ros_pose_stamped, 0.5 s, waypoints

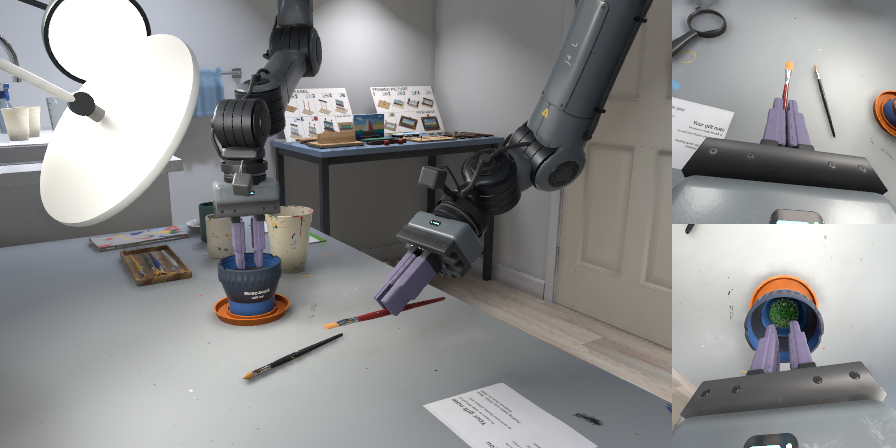R 350 12 88, 1 1 -100, 91 -41 0, 17. L 329 294 94, 77 -13 -62, -18 -98 -1, 6. Base. Camera 818 756 355, -64 -73 -24, -75 66 -2
right_pose: {position: {x: 0.3498, y: 0.0123, z: 0.0883}, orientation: {x: -0.840, y: -0.542, z: -0.004, w: 0.001}}
right_gripper: {position: 0.0175}
left_pose: {position: {x: 0.3294, y: 0.2944, z: 0.0941}, orientation: {x: 0.896, y: -0.082, z: 0.435, w: 0.035}}
left_gripper: {position: 0.0062}
base: {forward: 0.0000, left: 0.0000, turn_left: 0.000}

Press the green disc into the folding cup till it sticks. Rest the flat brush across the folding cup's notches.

right_pose: {position: {x: 0.3439, y: 0.0055, z: 0.1318}, orientation: {x: -0.842, y: -0.538, z: -0.021, w: 0.010}}
right_gripper: {position: 0.0405}
left_pose: {position: {x: 0.3341, y: 0.2503, z: 0.1176}, orientation: {x: 0.894, y: -0.091, z: 0.437, w: 0.044}}
left_gripper: {position: 0.0000}
base: {forward: -0.0001, left: 0.0001, turn_left: 0.000}
